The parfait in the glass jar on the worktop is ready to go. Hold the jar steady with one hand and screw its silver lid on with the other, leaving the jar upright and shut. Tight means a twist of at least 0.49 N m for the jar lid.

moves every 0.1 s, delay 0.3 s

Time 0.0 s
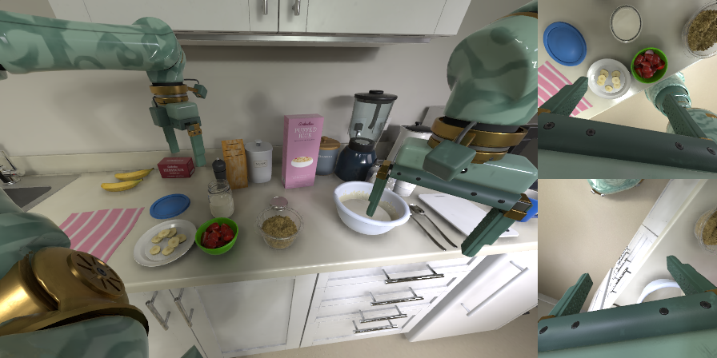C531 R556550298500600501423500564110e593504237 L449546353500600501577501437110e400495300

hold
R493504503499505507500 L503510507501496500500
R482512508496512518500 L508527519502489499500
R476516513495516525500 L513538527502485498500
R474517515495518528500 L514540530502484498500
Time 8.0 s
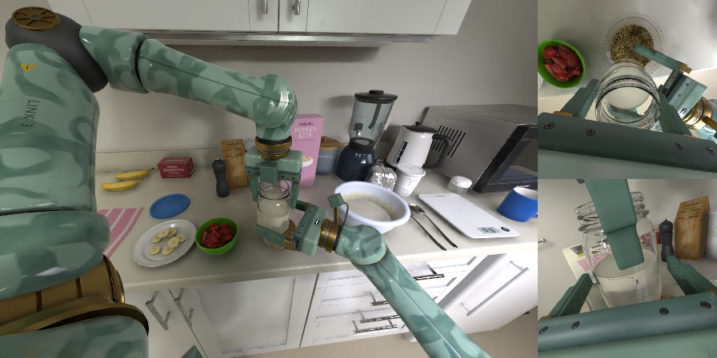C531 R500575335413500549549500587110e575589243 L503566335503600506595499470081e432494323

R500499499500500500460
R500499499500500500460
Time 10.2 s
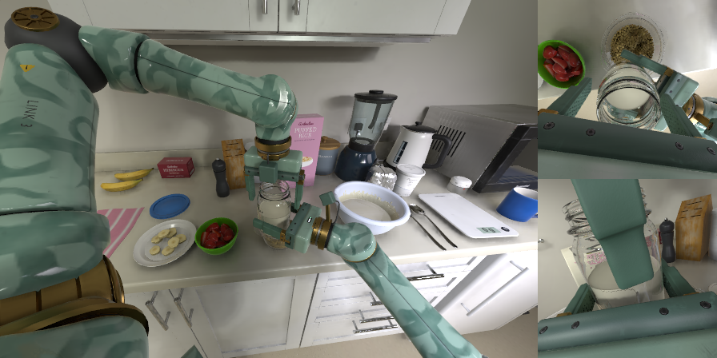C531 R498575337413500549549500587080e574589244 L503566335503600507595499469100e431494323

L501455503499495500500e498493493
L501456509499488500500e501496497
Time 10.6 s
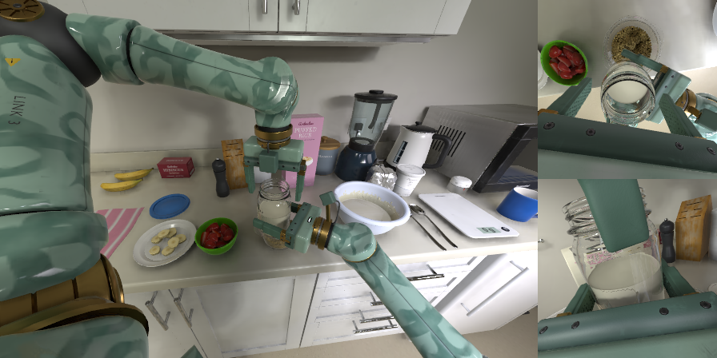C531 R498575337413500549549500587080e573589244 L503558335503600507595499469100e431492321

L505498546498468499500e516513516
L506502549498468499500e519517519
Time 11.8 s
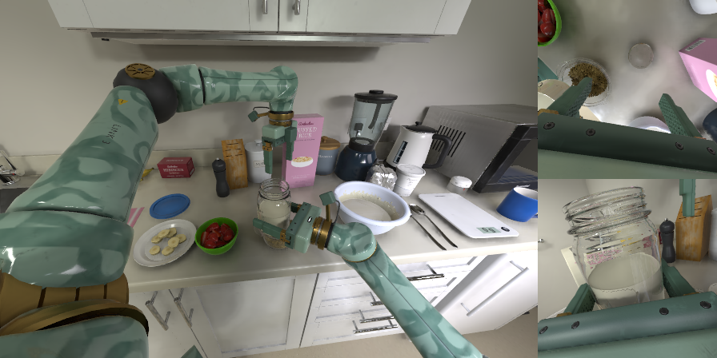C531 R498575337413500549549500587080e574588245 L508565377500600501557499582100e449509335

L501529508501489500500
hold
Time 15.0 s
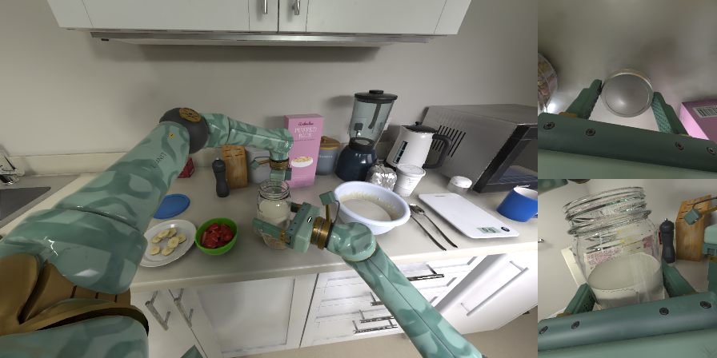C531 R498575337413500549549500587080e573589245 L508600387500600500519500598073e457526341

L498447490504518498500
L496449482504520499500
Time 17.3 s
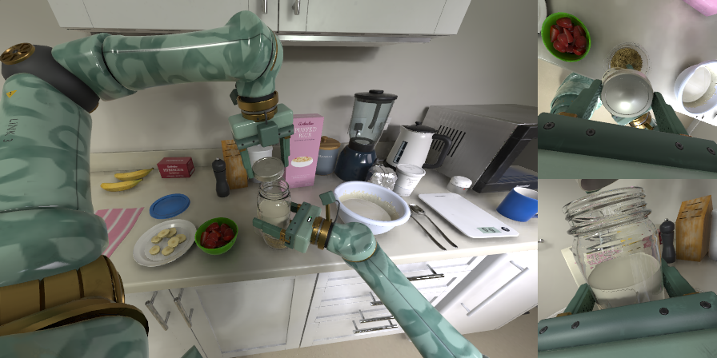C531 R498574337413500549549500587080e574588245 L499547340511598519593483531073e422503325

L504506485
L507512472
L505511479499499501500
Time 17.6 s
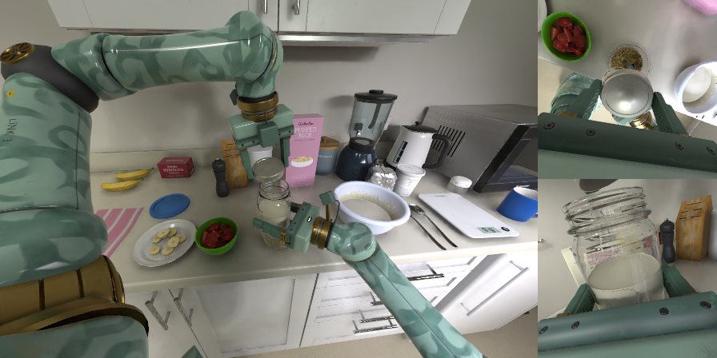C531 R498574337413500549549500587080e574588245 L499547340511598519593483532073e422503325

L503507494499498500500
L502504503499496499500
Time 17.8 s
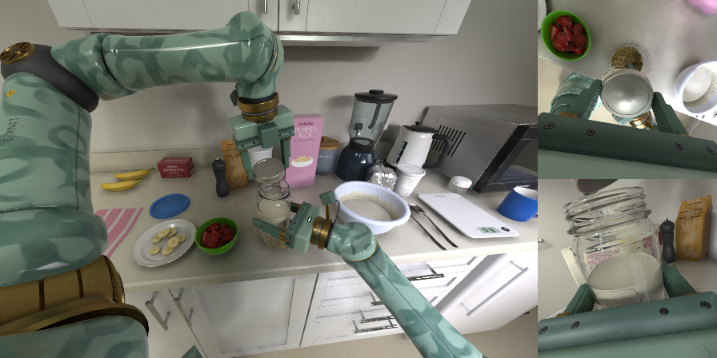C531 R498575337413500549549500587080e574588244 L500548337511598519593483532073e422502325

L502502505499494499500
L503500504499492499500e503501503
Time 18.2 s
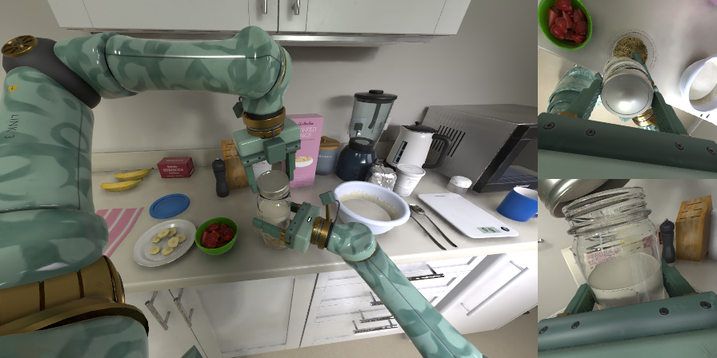C531 R498575337413500549549500587080e574588244 L502552333510598519592484535073e424501325

L501500502494489501500
L501500501494489501500
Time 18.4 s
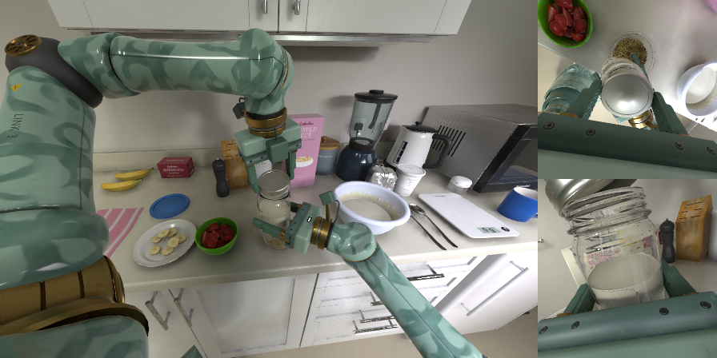C531 R498575337413500549549500587080e573588245 L503552334510598519590483540073e425501325

L501501501494489501500
L500501501495488502500
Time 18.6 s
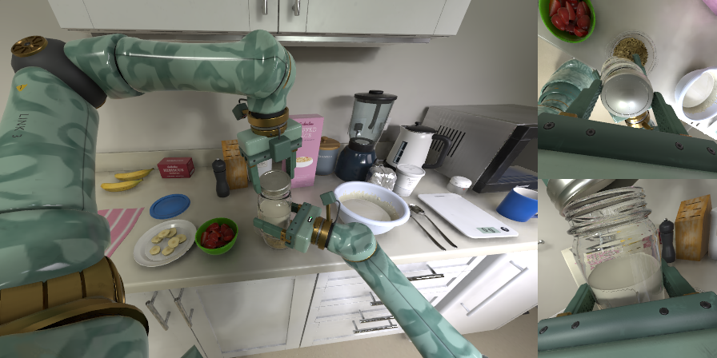C531 R498575337413500549549502587080e573588245 L503553335508598516587485547073e426501326

L500501500496488502500
L500501500497489501500
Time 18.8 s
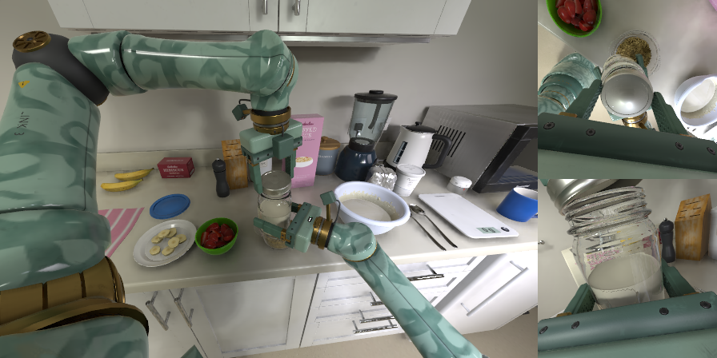C531 R498575337413500549549502587080e573588245 L503553335506599511583489555073e427499325

L500501500497490501500e504500501
L499501500497493501500
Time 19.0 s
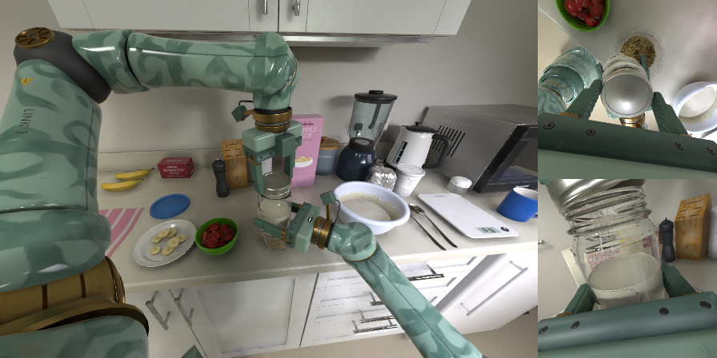C531 R498575337413500549549502587080e573588245 L503553335504600506578493562073e429498325

L499502499498497501500
L499501498499500501500
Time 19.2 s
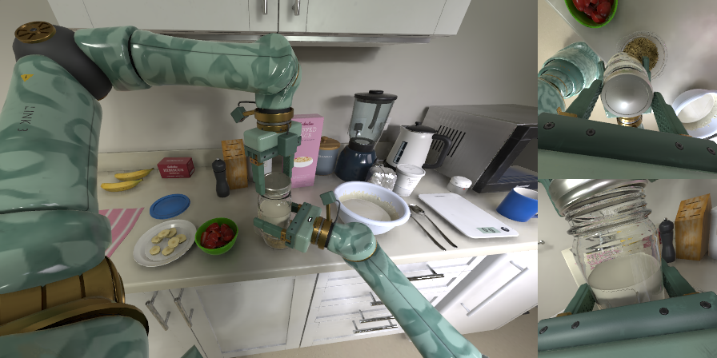C531 R498575337413500549549502587080e573588245 L503554335502600504573496569073e430497325

L499501498499501501500
hold
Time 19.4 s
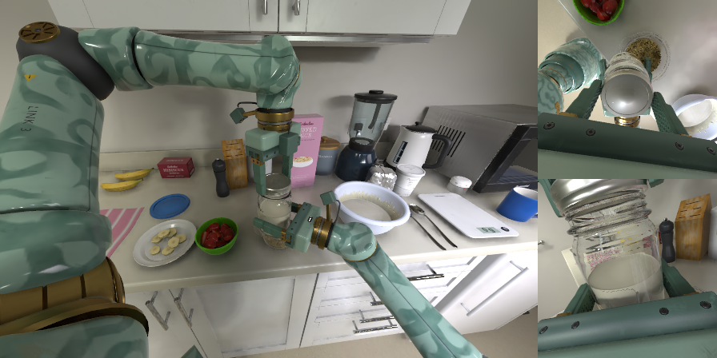C531 R498575337413500549549502587080e573588245 L503554335501600501569499573073e430497325

hold
hold
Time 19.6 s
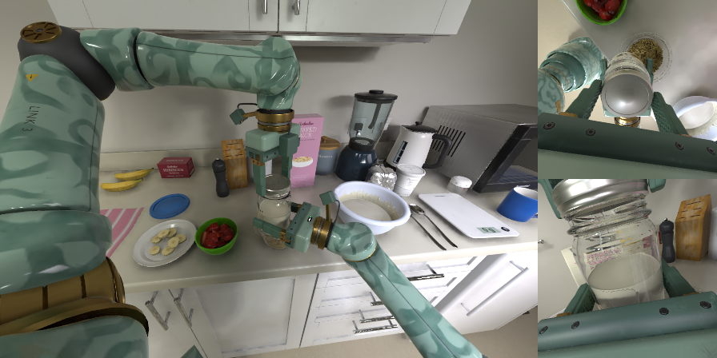C531 R498575337413500549549501587080e573588245 L503554335500600500568500573073e431497325

hold
L500499499501521499500
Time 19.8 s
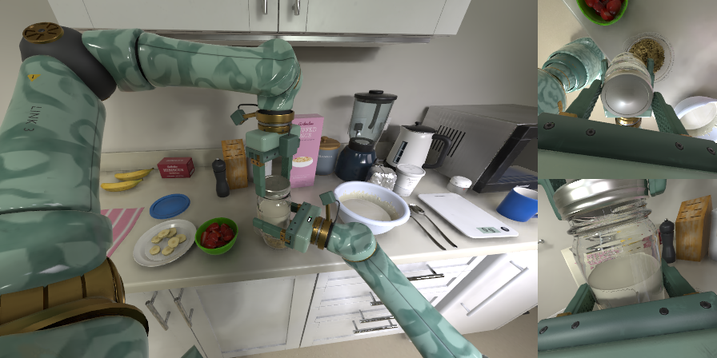C531 R498575337413500549549501587080e573588245 L502555335500600499569501573073e431498325

L500500500501542499500e499515510
L500500500500550499500
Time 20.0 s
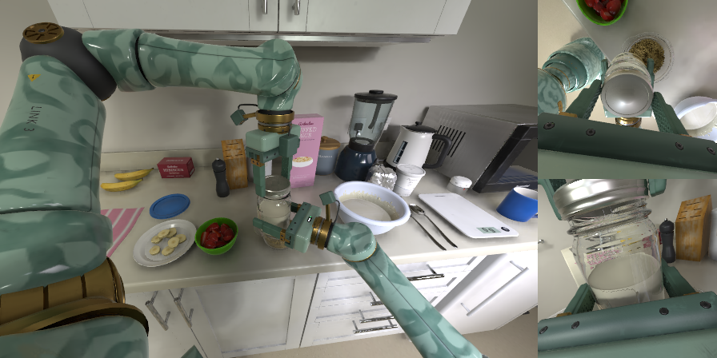C531 R498575337413500549549501587080e573588245 L502555335500600499569501573073e431498325

L500500500500550499500
L500500499500550499500e500516510
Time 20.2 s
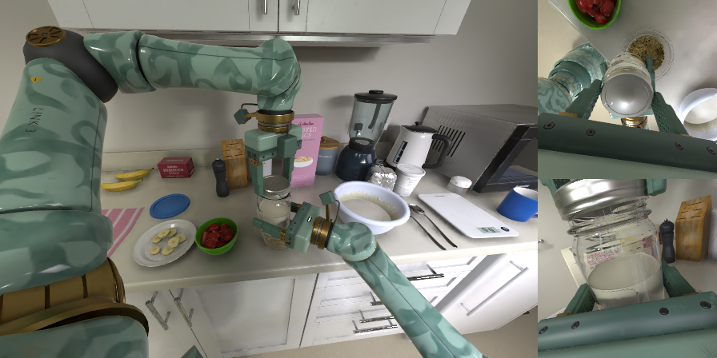C531 R498574337413500549549500587080e573588245 L502555334500600499583501556073e431498326

L500500499500550499500
L500500499500550499500e500515508
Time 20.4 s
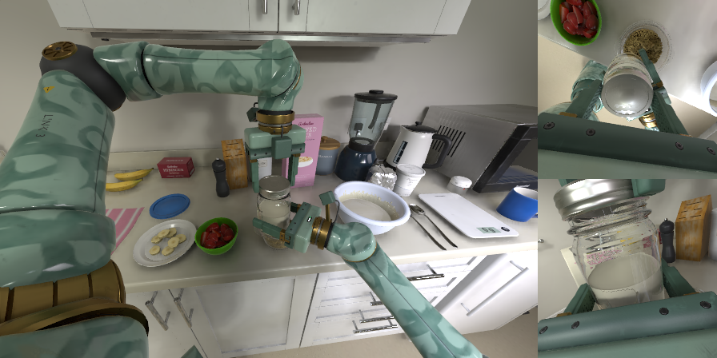C531 R498575337413500549549500587080e574588244 L503555335499600499597501522073e431502328

L500500499500550499500
L500499499500550499500e502514507
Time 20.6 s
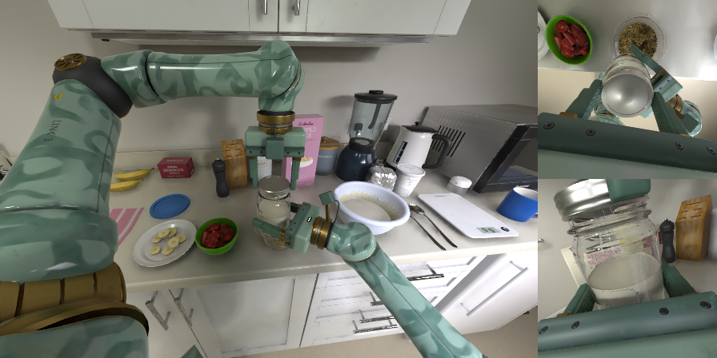C531 R498575337413500549549500587080e574588245 L503555335499600499599500485073e431505330

L500499499500549499500
L499500499500550499500
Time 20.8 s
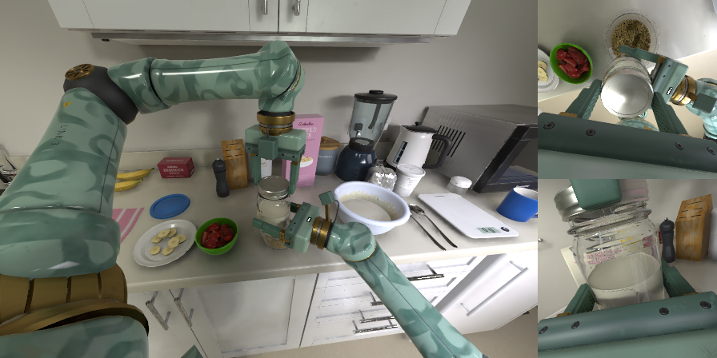C531 R497575337413501549549500587080e574588245 L503555335500600500586500449073e431508332

L499500499500550499500
L500500498500549499500e500503501
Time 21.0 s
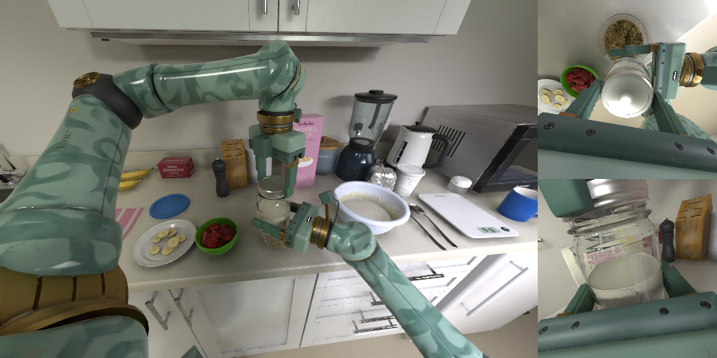C531 R497575337413501549549500587080e574588245 L503555335500600500562500421073e432511333

L500499498500549500500e500497499
L499499498500550500500
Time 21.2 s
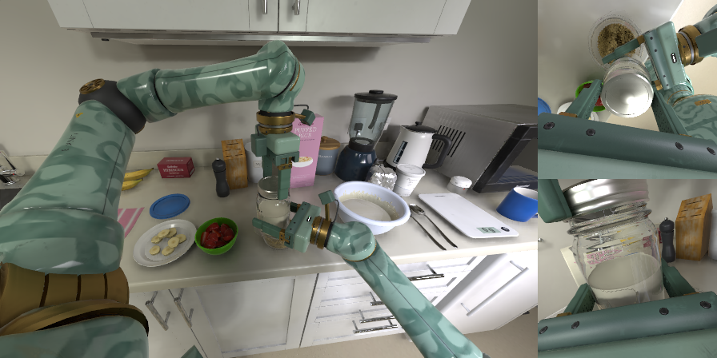C531 R497575337413501549549501587080e574588245 L503555334500600500528500404073e432513335

L499499499500549499500e498501500
L499500499500549500500
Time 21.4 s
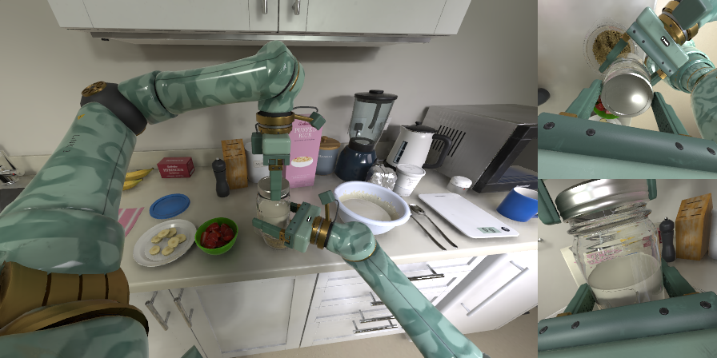C531 R497575337413501549549501587080e574588245 L503555334501600500492500400073e432514335

L499500499500549500500e500500500
L499500499500550500500
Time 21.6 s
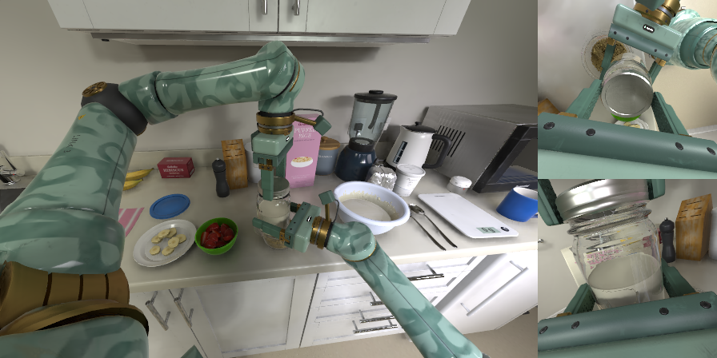C531 R497575337413501549549501587080e574588245 L503556334501600500456501410073e432515335

L498499499500550500500e500500500
L498499500500549500500e499496498
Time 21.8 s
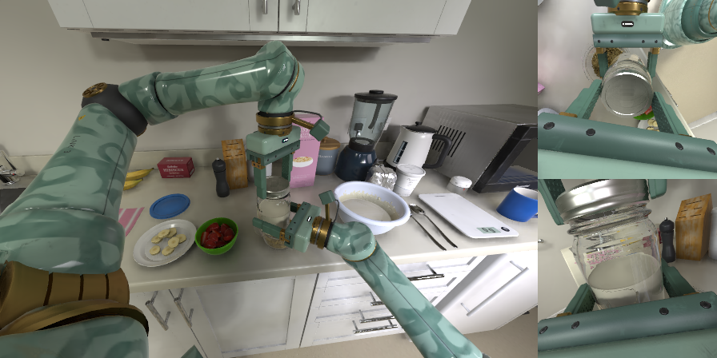C531 R498575337413500549549501587080e574588245 L503556334501600500426501432073e432515335

L499499500500550500500e499495498
L499500500500550500500
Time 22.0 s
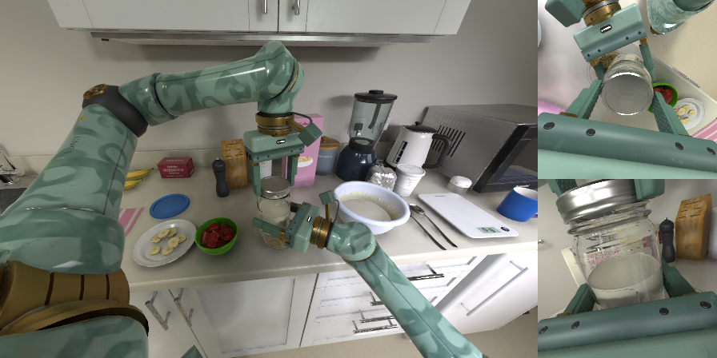C531 R497575337413500549549501587080e574588245 L503556334501600500407501464073e432515335

L499499500500550500500e501499500
L498500500500550500500e499498499
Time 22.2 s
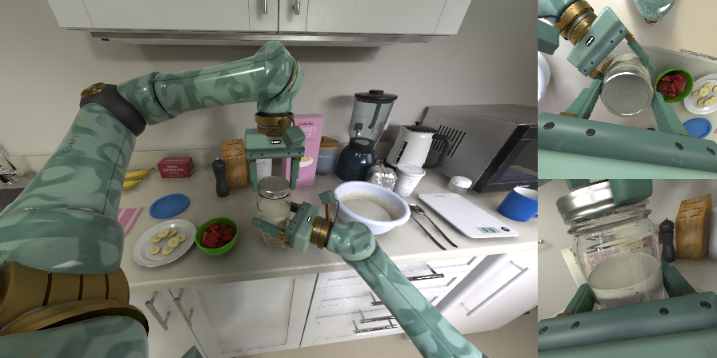C531 R497575337413500549549501587080e574588245 L503556334501600499400501501073e431515335

L499499500501549500500e500497499
L499499500501550500500
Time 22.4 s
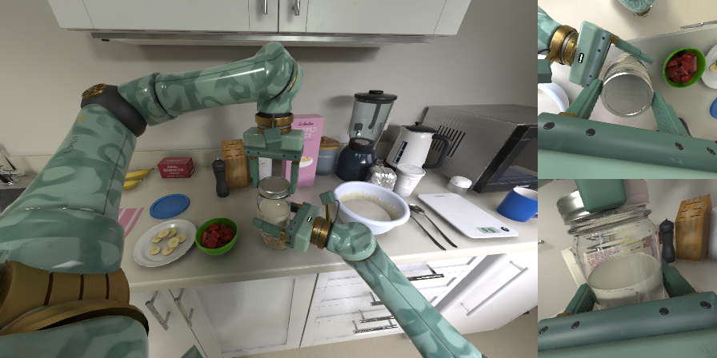C531 R498575337413500549549501587080e573588245 L503556334501600499407502538073e431515335

L499500500501549500500e501499500
L499500501501550499500e500498499
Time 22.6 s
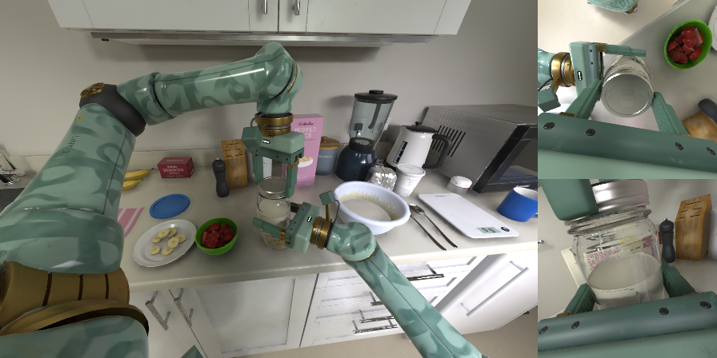C531 R498575337413500549549501587080e573588245 L502556334501600499428502569073e431515335

L499499500501550499500
L500499500501550500500
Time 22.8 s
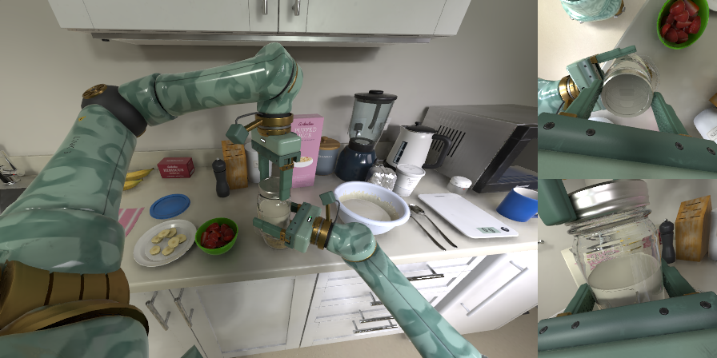C531 R498575337413500550550501587080e573589245 L502556334501600499458501591073e431515335

R500499499500499500500 L500499499500490500500e500498499
hold
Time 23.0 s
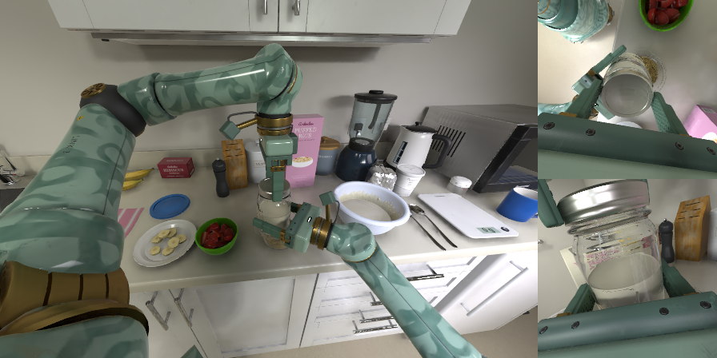C531 R498575337414500550550500586080e573589244 L502556334501600499493501600073e431515335

hold
hold
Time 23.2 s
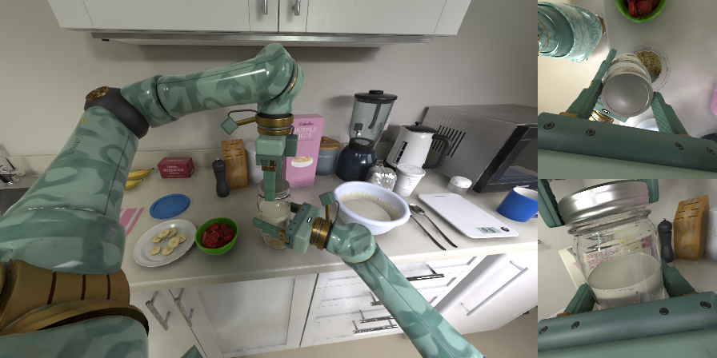C531 R498575337414500550550501586080e574589244 L502556334500600499519501598072e432516336

hold
R500499500 L500500499499506499500
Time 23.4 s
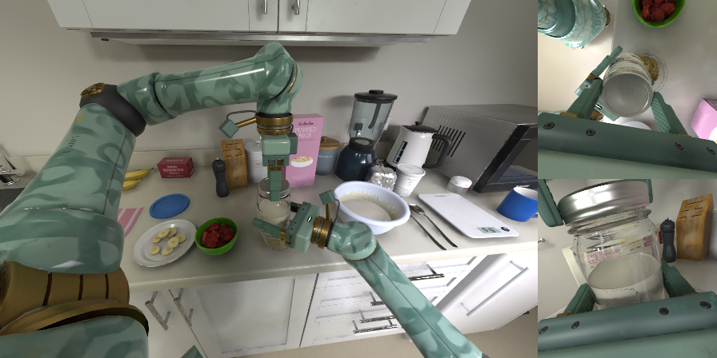C531 R498575337413500549549500587080e573588245 L502556334500600499494501600072e431515335

L500500499500513499500
L500499498500511499500
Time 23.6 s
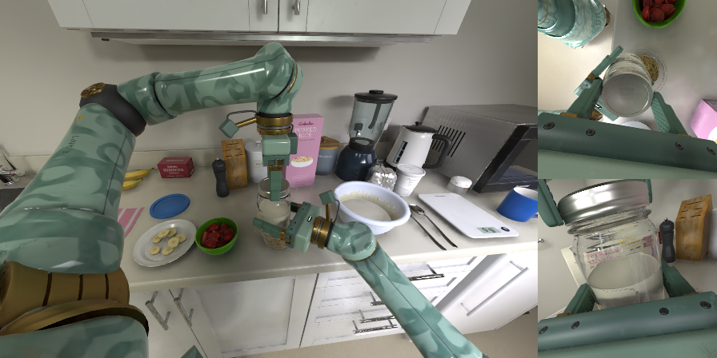C531 R498575337413500549549500587080e574588245 L502556334500600499494501600072e431515335

hold
hold
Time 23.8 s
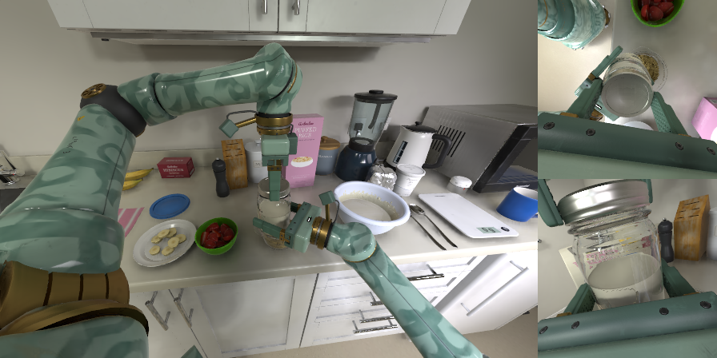C531 R498575337414501551551500586080e574588245 L502556335501600499499501600072e431515335

L500499499499510499500
L500499499499517499500
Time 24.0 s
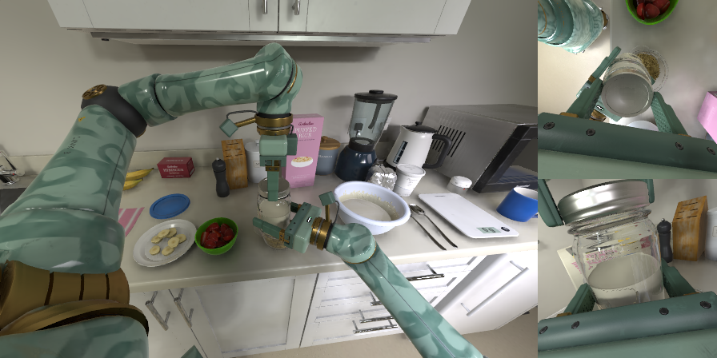C531 R498575337414500552552500586080e574589244 L502556334501600500505500600072e431516335

L500499498499513499500
hold
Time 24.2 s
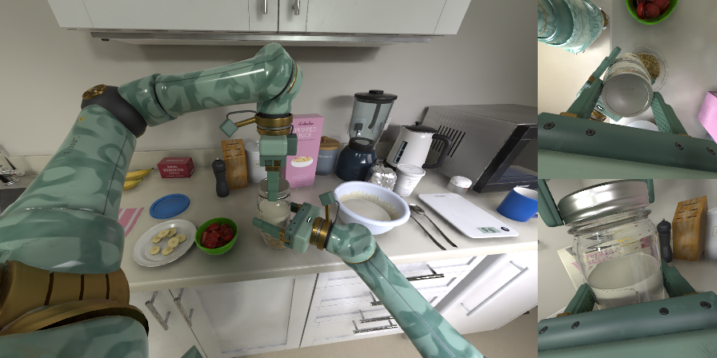C531 R498575337414500552552500586080e574589244 L502556334501600500506500600072e431516335

hold
hold
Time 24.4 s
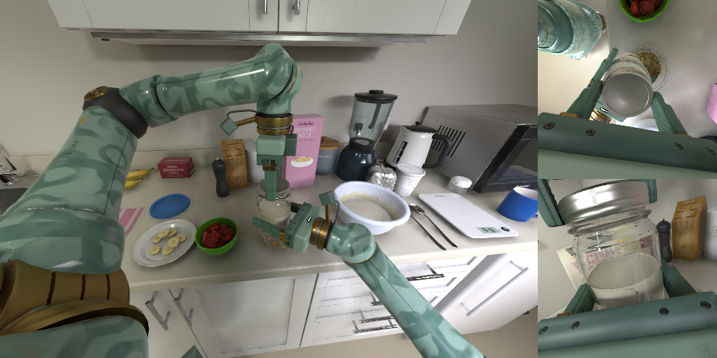C531 R498575337415500552552500585080e574588244 L502556335501600499517500598072e431516335

L500499498499504500526
hold
hold
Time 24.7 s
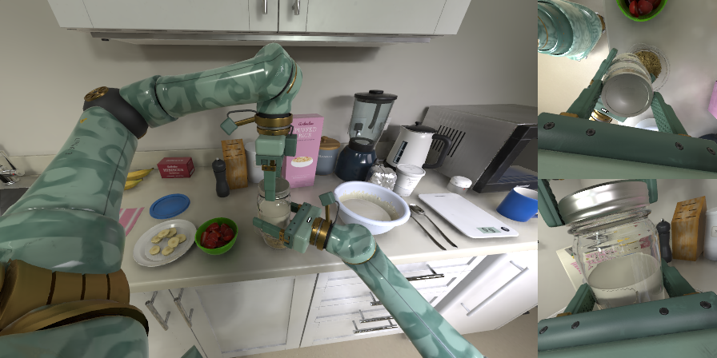C531 R498575337415500552552500585080e574589244 L502556335501600500518500598072e431516336

hold
L499502499500493500500
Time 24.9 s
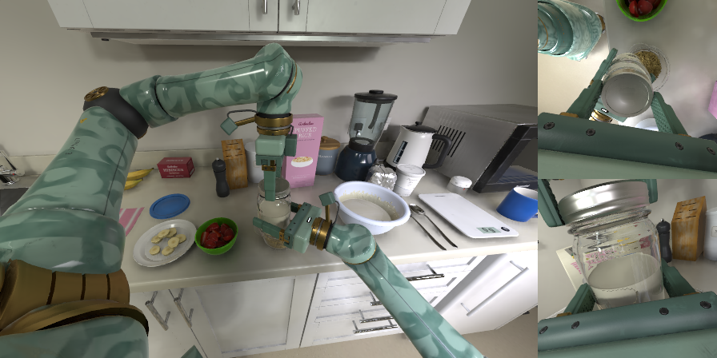C531 R498575337414500552552500586080e574589244 L502556334501600499519500598083e431516336

L500505499500479500500
L501508499501469500500
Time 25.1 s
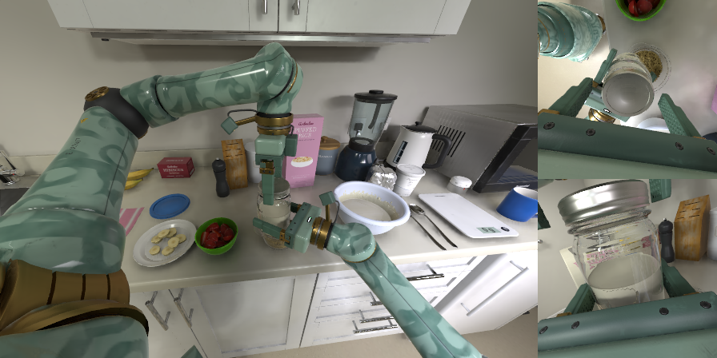C531 R498575337413500550550500587080e573589245 L502556334501600499521501598098e431516336

L501509499501466500500
L500512499500471500500
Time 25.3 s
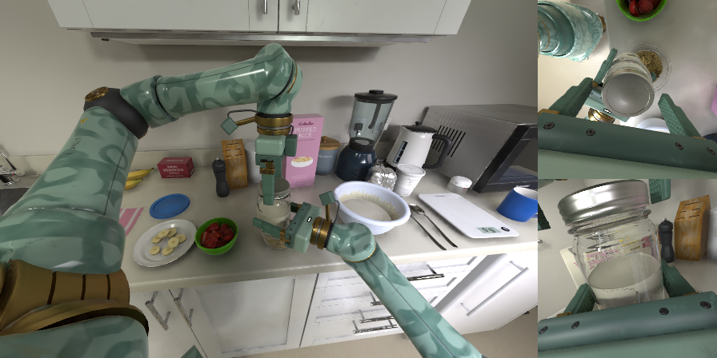C531 R498575337413500550550500587080e573589244 L502557334501600499517501598098e431516335

L500519499500480499500
L500518499500490499460e498510503
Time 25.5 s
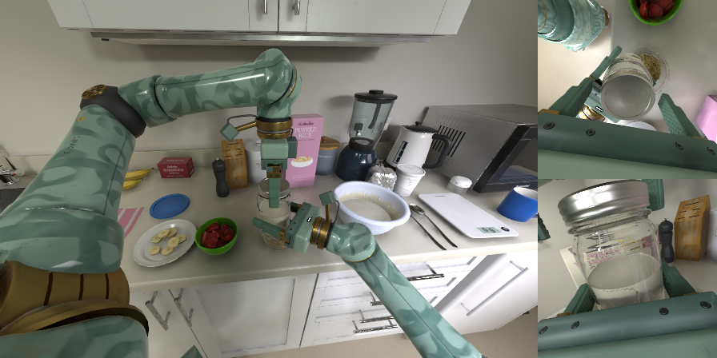C531 R498575337413500550550500587080e573589245 L503558334501600500494501600098e431515335

L500509499500497500460e499508503
L500501499500500500460
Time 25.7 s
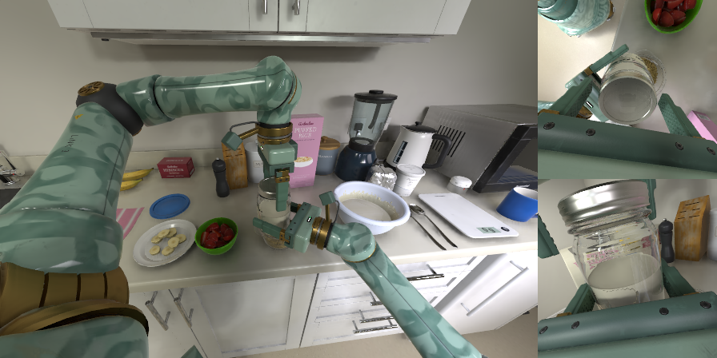C531 R498575337413500550550500587080e573589245 L503561334501600500471500596098e430515335

L500499499500500500490
L499500499500500500490
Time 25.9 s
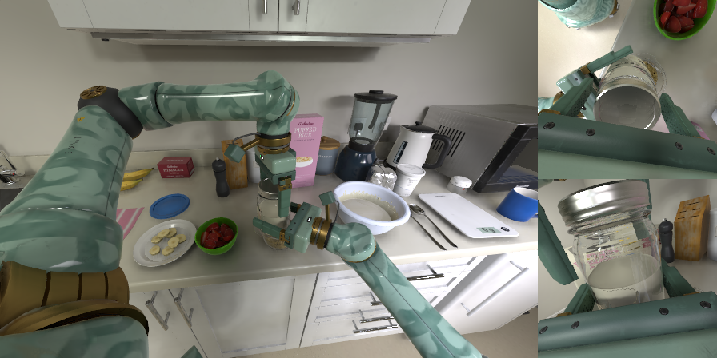C531 R498575337413500550550500587080e574589244 L503565334502600500463501593083e430517335

L499500500500500500490
hold
